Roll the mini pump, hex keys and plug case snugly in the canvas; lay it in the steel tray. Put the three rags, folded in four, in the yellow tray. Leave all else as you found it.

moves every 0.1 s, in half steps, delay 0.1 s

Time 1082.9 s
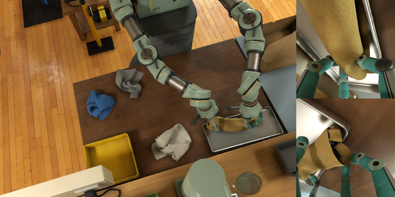C565 R553779353533594503476505597056t500419646i511507647m488507647e483723402 L597782343524591466471540587018t500522647i511490648m490490647e590711432

hold
hold
hold
hold
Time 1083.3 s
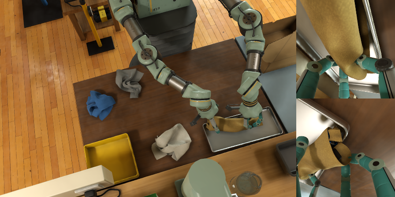C565 R553779353533594503476505597056t500419646i511507647m488507647e483723402 L597782343524591466471540587018t500522647i511490648m490490647e590711432

hold
hold
hold
hold
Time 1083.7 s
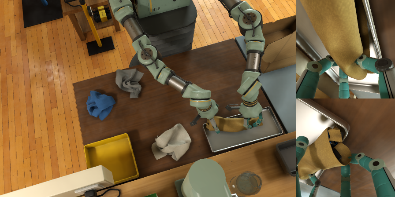C565 R553779353533594503476505597056t500419646i511507647m488507647e483723402 L597782343524591466471540587018t500522647i511490648m490490647e590711432

hold
hold
hold
hold
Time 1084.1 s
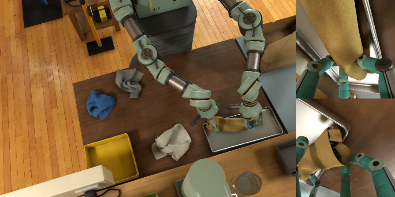C565 R553779353533594503476505597056t500419646i511507647m488507647e483723402 L597782343524591466471540587018t500522647i511490648m490490647e590711432

hold
hold
hold
hold
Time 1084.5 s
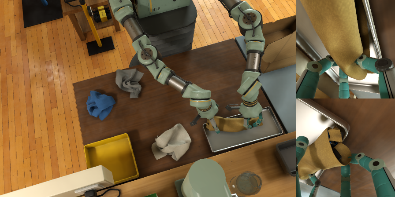C565 R553779353533594503476505597056t500419646i511507647m488507647e483723402 L597782343524591466471540587018t500522647i510490648m490490647e590711432

hold
hold
hold
hold
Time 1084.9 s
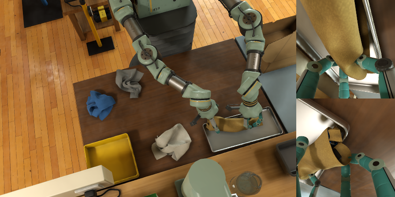C565 R553779353533594503476505597056t500419646i511507647m488507647e483723402 L597782343524591466471540587018t500522647i510490648m490490647e590711432

hold
hold
hold
hold
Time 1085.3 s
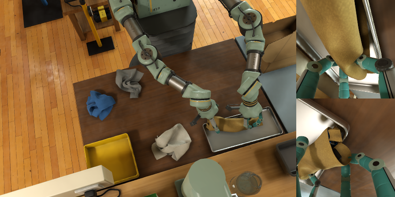C565 R553779353533594503476505597056t500419646i511507647m488507647e483723402 L597782343524591466471540587018t500522647i510490648m490490647e590711432

hold
hold
hold
hold
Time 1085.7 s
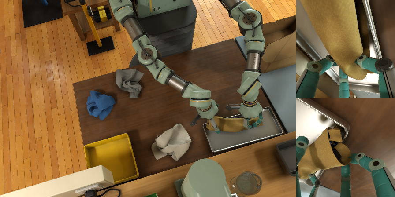C565 R553779353533594503476505597056t500419646i511507647m488507647e483723402 L597782343524591466471540587018t500522647i510490648m490490647e590711432

hold
hold
hold
hold
hold
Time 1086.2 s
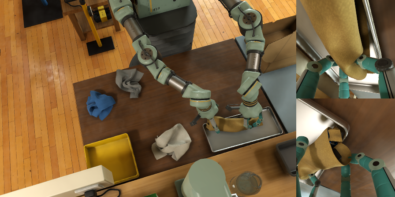C565 R553779353533594503476505597056t500419646i511507647m488507647e483723402 L597782343524591466471540587018t500522647i510490648m490490647e590711432

hold
hold
hold
R499496504500502502500
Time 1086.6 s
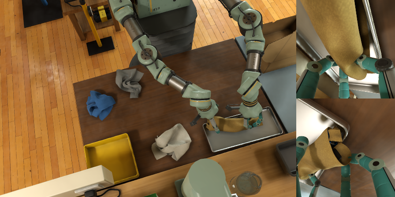C565 R553779353533594503476505597056t500419646i511507647m488507647e483723402 L597782343524591466471540587018t500522647i510490648m490490647e590711432

R501492504500504502500
R505490507499506504500
R505488507497506504500
R505490507497508504500
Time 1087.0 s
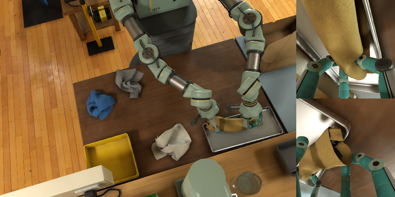C565 R553778353532595503477505597056t500419646i511507647m488507647e485722402 L597782343524591466471540587018t500522647i510490648m490490647e590711432

R503490505
R504490503500508502500
R502492500500508500500
R502492498498508500500
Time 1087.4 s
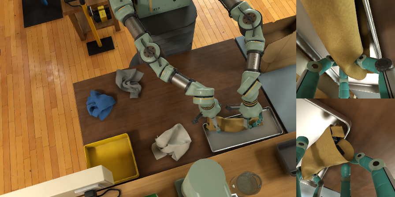C565 R555777353531595501481505598056t500419646i511507647m488507647e487721403 L597782343524591466471540587018t500522647i510490648m490490647e590711432

R501492496498508500500
R499492496496508499500
R499494496498508500500
R499496496496506497500
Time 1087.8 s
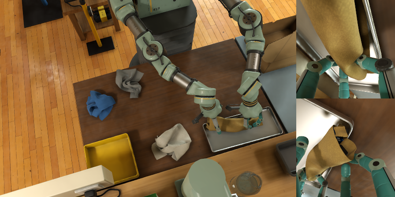C565 R556777351531595499485506599056t500419646i511507647m488507647e489719404 L597782343524591466471540587018t500522647i510490648m490490647e590711432

R499498496496504497500
R499498496494502497500
R497500495
R497500495494500499500
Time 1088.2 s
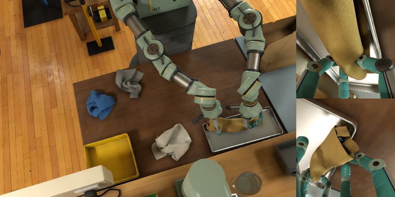C565 R556776350531595496488508599056t500419646i511507647m488507647e490719405 L597782343524591466471540587018t500522647i510490648m490490647e590711432

R499498496
R499498496494500499500
R496498497494500499500
R496500497494500499500
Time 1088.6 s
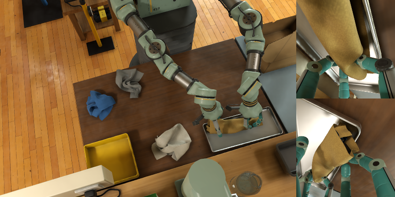C565 R557777348532595494488510599056t500419646i511507647m488507647e492718406 L597782343524591466471540587018t500522647i510489648m490490647e590711432

R496500497494500497500
hold
hold
hold
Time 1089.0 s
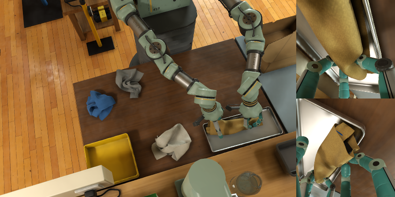C565 R557777346533594492488513598056t500419646i511507647m488507647e492719406 L597782343524591466471540587018t500522647i510489648m490490647e590711432

hold
hold
hold
hold
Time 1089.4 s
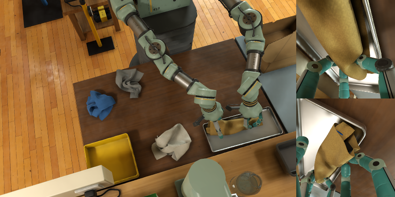C565 R557777346533594491488514598056t500419646i511507647m488507647e492719406 L597782343524591466471540587018t500522647i510489648m490490647e590711432

hold
hold
hold
hold
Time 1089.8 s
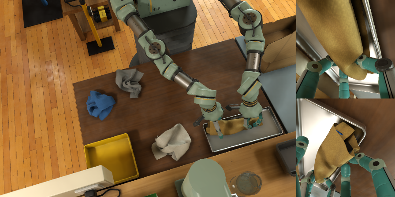C565 R557777346533594491488514598056t500419646i511507647m488507647e492719406 L597782343524591466471540587018t500522647i510489648m490490647e590711432

hold
hold
hold
hold
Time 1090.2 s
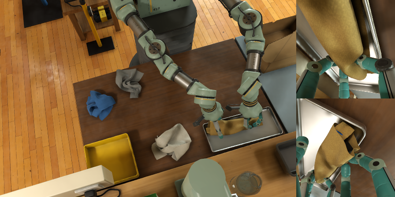C565 R557777346533594491488514598056t500419646i511507647m488507647e492719406 L597782343524591466471540587018t500522647i510489648m490490647e590711432

hold
hold
hold
hold
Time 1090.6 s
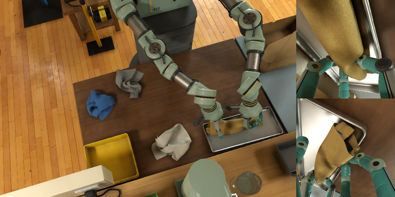C565 R557777346533594491488514598056t500419646i511507647m488507647e492719406 L597782343524591466471540587018t500522647i510489648m490490647e590711432

hold
hold
hold
hold
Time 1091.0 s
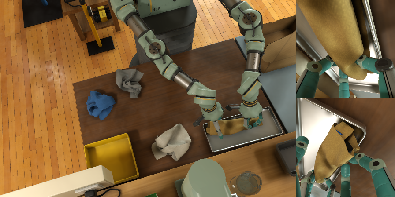C565 R557777346533594491488514598056t500419646i511507647m488507647e492719406 L597782343524591466471540587018t500522647i510489648m490490647e590711432

hold
hold
hold
hold
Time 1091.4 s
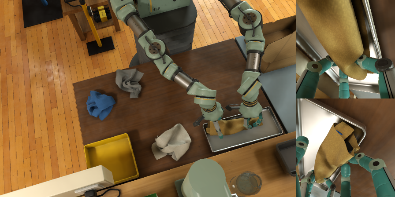C565 R557777346533594491488514598056t500419646i511507647m488507647e492719406 L597782343524591466471540587018t500522647i510489648m490490647e590711432

hold
hold
hold
hold
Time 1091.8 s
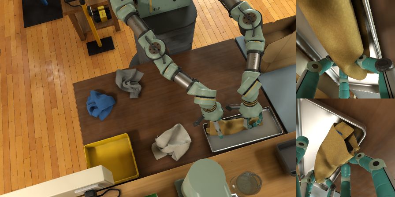C565 R557777346533594491488514598056t500419646i511507647m488507647e492719406 L597782343524591466471540587018t500522647i510489648m490490647e590711432

hold
hold
hold
hold
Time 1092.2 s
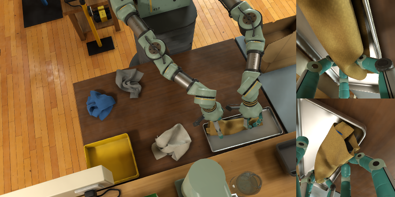C565 R557777346533594491488514598056t500419646i511507647m488507647e492719406 L597782343524591466471540587018t500522647i510489648m490490647e590711432

hold
hold
hold
hold
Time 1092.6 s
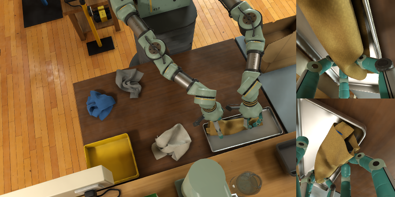C565 R557777346533594491488514598056t500419646i511507647m488507647e492719406 L597782343524591466471540587018t500522647i510489648m490490647e590711432

hold
hold
hold
hold
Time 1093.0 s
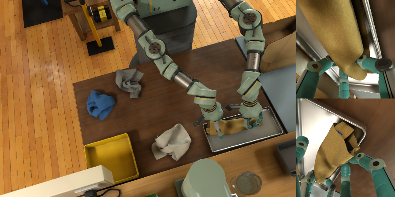C565 R557777346533594491488514598056t500419646i511507647m488507647e492719406 L597782343524591466471540587018t500522647i510489648m490490647e590711432

hold
hold
hold
hold
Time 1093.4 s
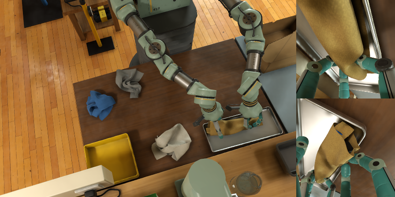C565 R557777346533594491488514598056t500419646i511507647m488507647e492719406 L597782343524591466471540587018t500522647i510489648m490490647e590711432

hold
hold
hold
hold
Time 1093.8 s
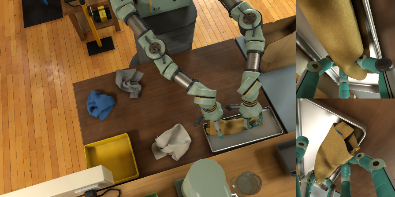C565 R557777346533594491488514598056t500419646i511507647m488507647e492719406 L597782343524591466471540587018t500522647i510489648m490490647e590711432

hold
hold
hold
hold
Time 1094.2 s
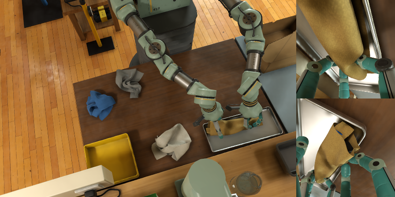C565 R557777346533594491488514598056t500419646i511507647m488507647e492719406 L597782343524591466471540587018t500522647i510489648m490490647e590711432

hold
hold
hold
hold
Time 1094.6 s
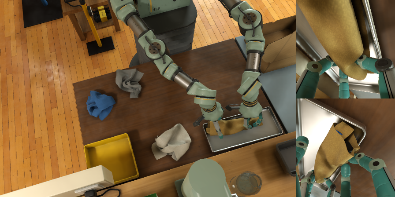C565 R557777346533594491488514598056t500419646i511507647m488507647e492719406 L597782343524591466471540587018t500522647i510489648m490490647e590711432

hold
hold
hold
hold
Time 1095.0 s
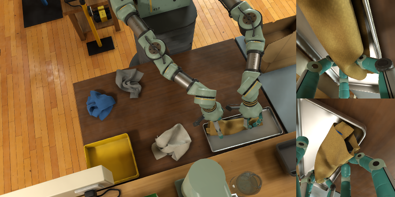C565 R557777346533594491488514598056t500419646i511507647m488507647e492719406 L597782343524591466471540587018t500522647i510489648m490490647e590711432

hold
hold
hold
hold
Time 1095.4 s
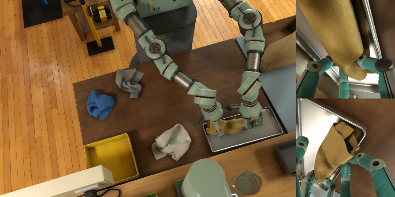C565 R557777346533594491488514598056t500419646i511507647m488507647e492719406 L597782343524591466471540587018t500522647i510489648m490490647e590711432

hold
hold
hold
hold
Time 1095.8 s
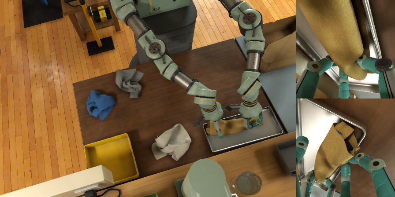C565 R557777346533594491488514598056t500419646i511507647m488507647e492719406 L597782343524591466471540587018t500522647i510489648m490490647e590711432

hold
hold
hold
hold
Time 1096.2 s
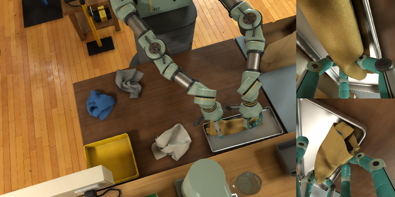C565 R557777346533594491488514598056t500419646i511507647m488507647e492719406 L597782343524591466471540587018t500522647i510489648m490490647e590711432

hold
hold
hold
hold
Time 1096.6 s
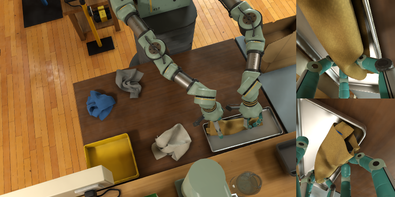C565 R557777346533594491488514598056t500419646i511507647m488507647e492719406 L597782343524591466471540587018t500522647i510489648m490490647e590711432

hold
hold
hold
hold
